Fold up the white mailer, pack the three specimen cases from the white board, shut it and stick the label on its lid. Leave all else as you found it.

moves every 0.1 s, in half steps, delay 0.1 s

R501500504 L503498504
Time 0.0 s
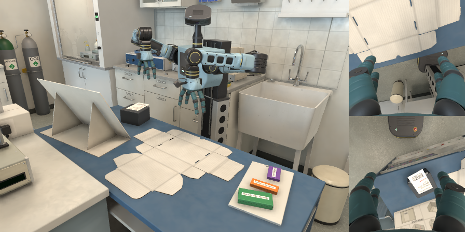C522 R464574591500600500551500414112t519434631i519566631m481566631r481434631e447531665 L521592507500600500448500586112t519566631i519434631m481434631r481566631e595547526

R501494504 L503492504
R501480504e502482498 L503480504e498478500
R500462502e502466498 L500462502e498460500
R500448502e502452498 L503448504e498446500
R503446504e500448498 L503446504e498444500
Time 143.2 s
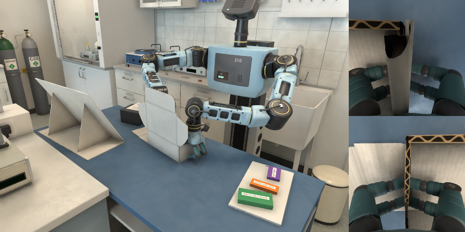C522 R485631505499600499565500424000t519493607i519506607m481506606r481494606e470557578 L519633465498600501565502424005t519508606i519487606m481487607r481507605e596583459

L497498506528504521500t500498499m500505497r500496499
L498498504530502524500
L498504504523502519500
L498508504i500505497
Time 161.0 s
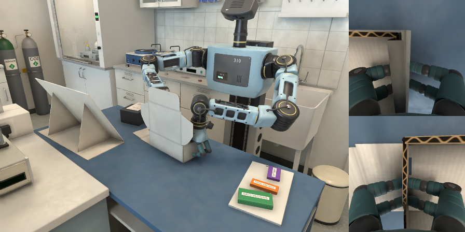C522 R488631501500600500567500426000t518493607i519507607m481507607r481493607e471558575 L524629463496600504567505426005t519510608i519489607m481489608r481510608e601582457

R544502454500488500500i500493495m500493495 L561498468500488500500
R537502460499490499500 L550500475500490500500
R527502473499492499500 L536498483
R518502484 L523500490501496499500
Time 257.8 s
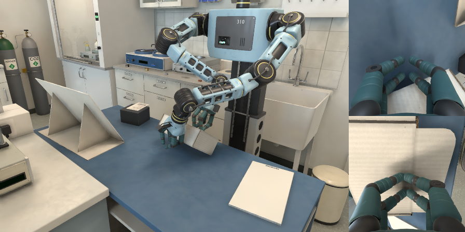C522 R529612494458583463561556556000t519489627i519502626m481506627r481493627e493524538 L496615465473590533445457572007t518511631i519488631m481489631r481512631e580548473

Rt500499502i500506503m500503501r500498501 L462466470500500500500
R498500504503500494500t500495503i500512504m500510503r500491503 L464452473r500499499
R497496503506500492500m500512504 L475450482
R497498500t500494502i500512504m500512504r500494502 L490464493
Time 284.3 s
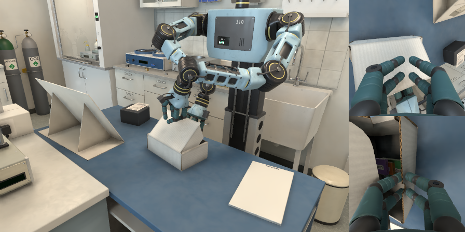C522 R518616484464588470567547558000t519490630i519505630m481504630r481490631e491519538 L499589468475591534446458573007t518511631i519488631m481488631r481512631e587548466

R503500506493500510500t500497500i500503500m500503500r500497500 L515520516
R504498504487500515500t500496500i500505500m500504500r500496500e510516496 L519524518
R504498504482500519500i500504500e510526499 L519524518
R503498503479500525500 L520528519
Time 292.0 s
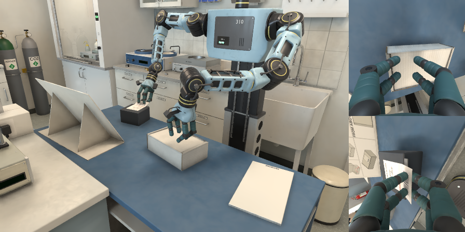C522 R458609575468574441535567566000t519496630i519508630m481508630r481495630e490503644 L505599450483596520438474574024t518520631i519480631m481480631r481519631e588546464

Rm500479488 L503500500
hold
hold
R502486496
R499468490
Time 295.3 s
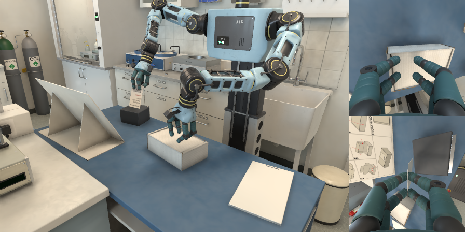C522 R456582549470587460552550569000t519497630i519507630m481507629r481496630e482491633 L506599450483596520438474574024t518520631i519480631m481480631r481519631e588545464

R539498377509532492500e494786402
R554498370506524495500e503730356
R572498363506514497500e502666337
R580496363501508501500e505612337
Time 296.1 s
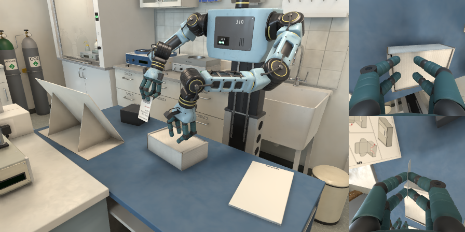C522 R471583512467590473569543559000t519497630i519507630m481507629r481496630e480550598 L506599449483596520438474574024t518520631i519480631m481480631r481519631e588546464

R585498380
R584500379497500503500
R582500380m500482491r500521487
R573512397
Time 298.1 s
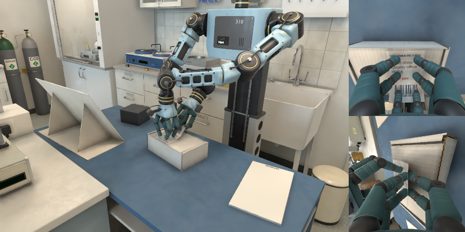C522 R505605482445569454552572545000t519497630i519508630m481508630r481497630e500565574 L494608472500600501435499576024t518520631i519480631m481480631r481519631e569542480

R503498500
Lr500500501
hold
Lr500501501
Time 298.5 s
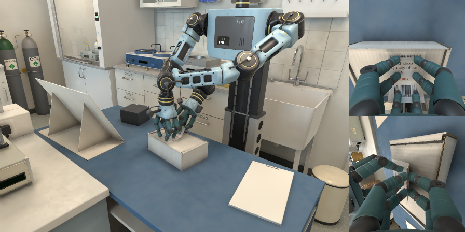C522 R505606482445569454552572545000t519497630i519508630m481508630r481497630e500565574 L494609472501600500435500576024t518520631i519480631m481480631r481519630e569542481

hold
R501500501
Lm500501501
hold
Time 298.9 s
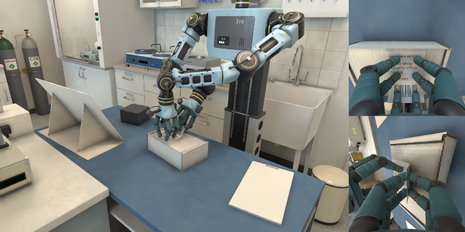C522 R505606481445569454552572545000t519497630i519508630m481508630r481497630e500565574 L494609472501600500435500576024t518520631i519480631m481480631r481519631e569542481

Lr500502501
hold
Rt500511494i500485492m500484492r500515491
Rt500504499i500495498m500495498r500505498 Lm500501500
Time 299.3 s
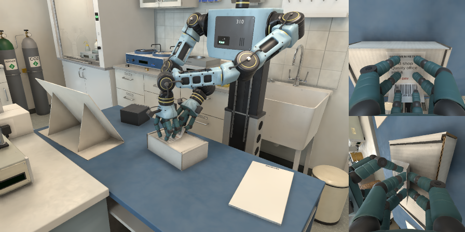C522 R505606482445569454552572545000t519497630i519508630m481508630r481497630e500565574 L494609472501600500435500576024t518520631i519480631m481480631r481519631e569542481

Rt500498500i500502500m500502500r500498500 Lr500502501
Rt500496500i500504500m500504500r500496500
Rt500494500i500506500m500505500r500494500
Rt500481500i500517500m500517500r500483500
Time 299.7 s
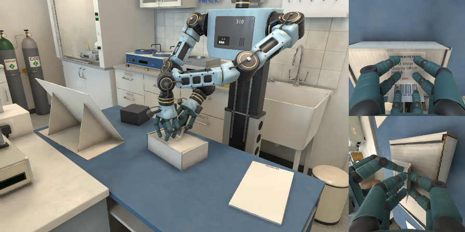C522 R505606481445569454552572545000t519495631i519510630m481510631r481495630e500565574 L494609472500600500435500576024t518520631i519480631m481480631r481519631e569542481

R501498501t500484500i500518499m500515500
Ri500517499m500508500r500488500
Ri500511499 Lt501500500
Rm500498500 Li500501501
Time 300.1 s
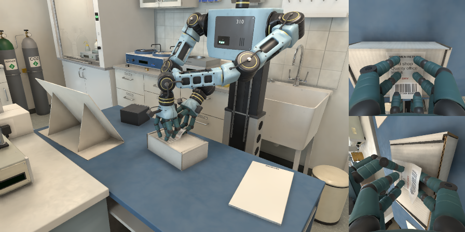C522 R505606481445569453552572545031t519479631i519526631m481524631r481481630e499565574 L494609472500600500435500576024t518520631i519480631m481481631r481519631e569542481

hold
R510496507i500503500 L503508500t500500501r500502501
R514494512i500502501m500499500r500500501 Lm500499500
R521492516i500501501 L503510500
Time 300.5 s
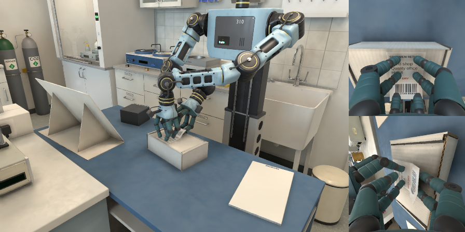C522 R505606481444569454552572545038t519477631i519531630m481524631r481477631e500565574 L494609472500600500435500576023t519520631i519481631m481481631r481520631e569542481

R528492521i500499501
R534492525i500496501
R543494531t500504501i500495501m500497499r500504500 Lt500502501i500499501
R562502546t500500501i500495500m500496498r500502499 L504510499t500503501i500498501r500501500
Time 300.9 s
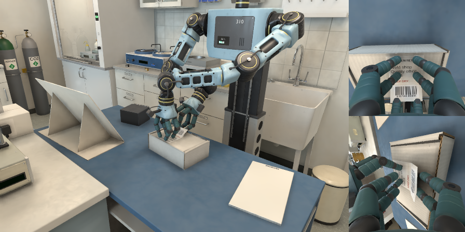C522 R508605484444569454552573545038t519477631i519531631m481524632r481477631e500565575 L493609472499600500435500576020t519518631i519482631m481480631r481520632e569542481

R577508560500498497500t500504499i500494499m500489497r500508498
R566508551t500508496i500487496m500482493r500515494
Rt500511495i500484494m500479491r500518493 Li500499500
R523500516t500510497i500486496m500486493r500513495 Lt500500499i500500499r500503501
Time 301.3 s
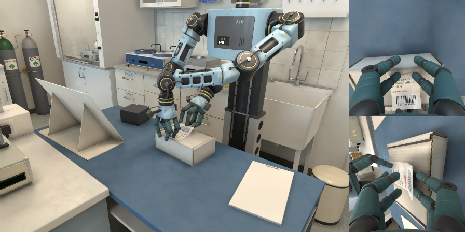C522 R516606491444569454552573545025t519482630i519523630m481516631r481485629e503567579 L494609472500600500435500576024t518520632i519480632m481480630r481518631e569542481

Rt500495503i500502503m500511504r500489504 Lt500499499r500503501
Rm500514505r500487505 Lm500500501r500503501
Rt500492503
hold
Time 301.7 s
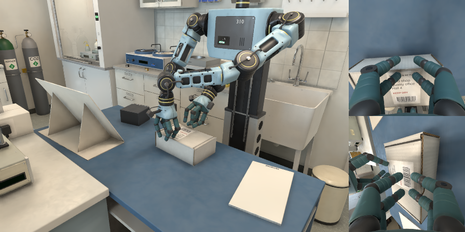C522 R519606493445569453552572545013t519486629i519515629m481511628r481488628e503568579 L494609472500600501435500576023t518520631i519481631m481480630r481519630e568542482

hold
hold
R499500501 Lm500499502r500503502
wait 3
R509496513500494500500t500501500i500499500 L503498500
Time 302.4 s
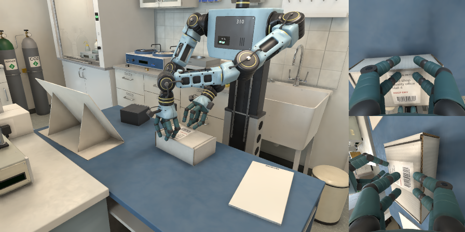C522 R519606493445569453552572545022t519481631i519519631m481519631r481480631e503568580 L494609472500600500435500576023t518520631i519481631m481481631r481519631e568541482

R522492526500488500500t500504499i500493498m500494498r500507498 L506486503500498503500
R541498547500486500500t500503500i500498500m500497500r500503500 L525482512500490503500m500498501
R556510560t500505499i500492498m500492498r500508498 L547482524499484501500r500501500
R560534562500494500500t500499501i500501501m500501501r500499501 L558492533500486500500m500500499r500499499
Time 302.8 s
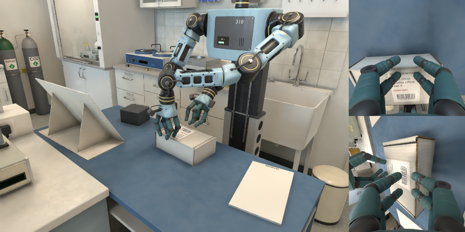C522 R522606497448569450550572548016t519484631i519516630m481516630r481484630e502568582 L495608473500600500433500575023t518520631i519481631m481480632r481522632e570543480

R551556549t500499501m500502501 L553502533r500498499
R522574521m500503501 L534512525
R493578493 L519516515
R478560479i500501500 L508518506
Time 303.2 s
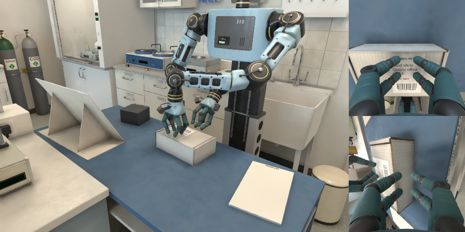C522 R529614504448569449549572549017t519483632i519516631m481516631r481484631e505570587 L502608477500600500430500571023t518520631i519481631m481480631r481520631e579550477

R477534478 L504514504
L511510509499500501500
L520508519497500503500
R499500499 L534508531494500505500
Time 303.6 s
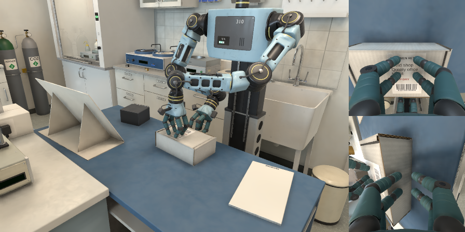C522 R526620501449569449549572549017t519483632i519516631m481517631r481483631e505570586 L503609478499600500430500571023t519519631i519481631m481480631r481520631e580551477

L544508541493500507500
L549506547493500507500t500501501i500499501e551532491
L548506546493500507500e548528493
L541506538e538520494
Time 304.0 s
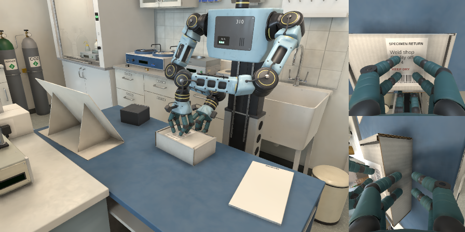C522 R526620501449569449549572549017t519483632i519517631m481517631r481483631e505570586 L509610484495600496430500571024t519520631i519480631m481481631r481519631e586556476

L533508530497500503500
L520508519i500501500
Lm500498501
Lr500502501
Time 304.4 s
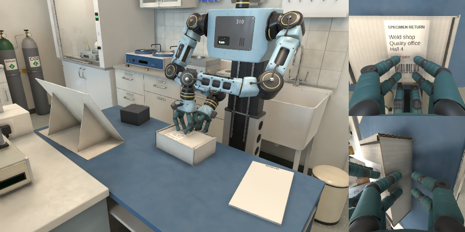C522 R526620501449569449549572549017t519483632i519517631m481517631r481483631e505570586 L513610488494600494430500571024t519520632i519480631m481482631r481519631e591559475

L506506503
hold
hold
Lm500497502r500503501
hold
hold
Lm500496501r500503501
hold
Lm500495501
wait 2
R514494515501500499500t500497499i500503500m500503500r500497500 L506484503503500497500m500495502
R526488528503498497500t500495499i500506500m500505500r500495500 L508460500507500493500t500505499i500495499m500489501r500510501
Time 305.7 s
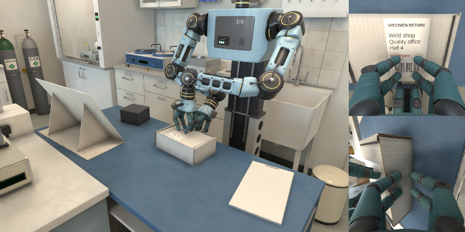C522 R526620501449569449549572549017t519483632i519517631m481517631r481483631e505570586 L513610488494600494430500571024t519520632i519480631m481481631r481519631e592559475

R535478549506498495500t500486500i500514500m500514500r500486500 L522430485512500495500t500511499i500488499m500483500r500516500
R536468565507498493500 L539412466516500496500i500489500m500490500r500510500
R527460579509500492500 L560416444515500502500t500506500m500496499
R515456581509500492500 L575426425517500506500m500501499r500500499e579488444
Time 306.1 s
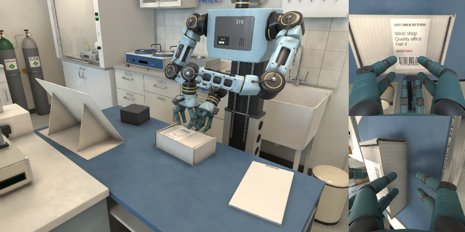C522 R529618505451571450550570551035t519474631i519525631m481525631r481475631e505570589 L515604488496600499430498571038t519527631i519474631m481469632r481530632e593558473

R507460572507500493500 L583436413515500510500
R501468557506500495500 L583442410514500512500m500501500
R500480535 L572452422512500510500
L557464441510500507500
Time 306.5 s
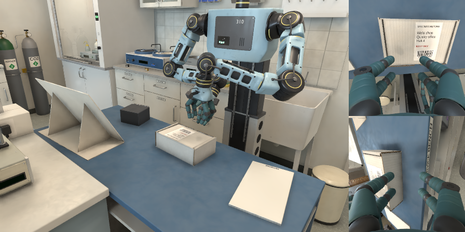C522 R532611518455576453553565554046t519469631i519531631m481531631r481469631e502568597 L528591475491599508430488570046t519531631i519469631m481469631r481531631e606556465

L537476463
L519488482503500503500
hold
hold
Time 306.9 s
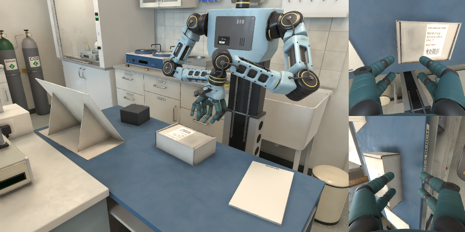C522 R532610521455577454554564555046t519469631i519531631m481531631r481469631e501567598 L535586467488598513430482570046t519531631i519469631m481469631r481531631e615555461

hold
hold
hold
hold
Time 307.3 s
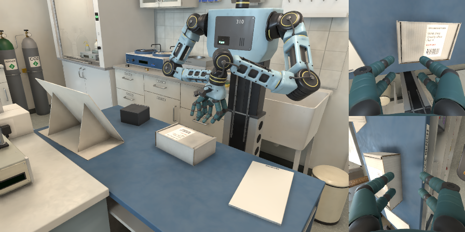C522 R531610521455577454554564555046t519469631i519531631m481531631r481469631e501567598 L535586467487598513430482570046t519531631i519469631m481469631r481531631e615555461

hold
hold
hold
hold
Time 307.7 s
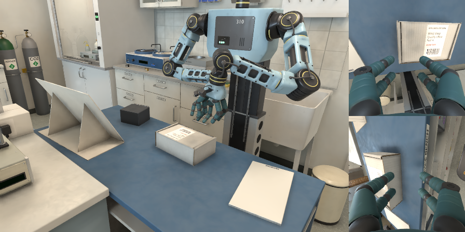C522 R532610521455577454554564555046t519469631i519531631m481531631r481469631e501567598 L535586467487598513430482570046t519531631i519469631m481469631r481531631e615555461

done
